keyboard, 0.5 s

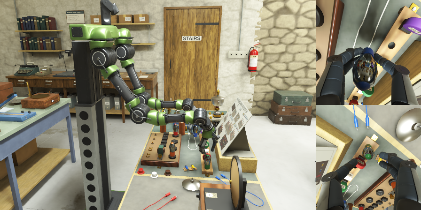R 286 663 1279, 0 100 0, -85 0 -53, 50, tips 0 -34 145, 12 33 146, -12 33 147. L 274 718 1667, -1 100 0, 98 1 21, 22, tips 0 19 143, 12 -20 146, -12 -21 146. Base. Camera 801, 0 29 96, 100 1 0

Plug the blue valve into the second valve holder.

L> a119 r12 s50 j2 x15
